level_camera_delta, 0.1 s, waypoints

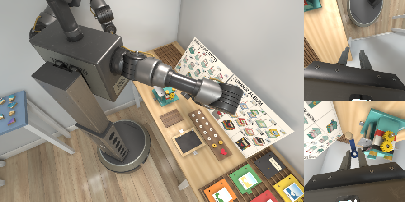R 182 867 676, -30 55 78, -69 44 -57, 21. L -270 750 864, 0 100 0, -100 0 -3, 32. Base. Camera 1027, -3 84 54, 100 4 0

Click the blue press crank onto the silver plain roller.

R497524451500512533479 L499500500500499501500 B499500500
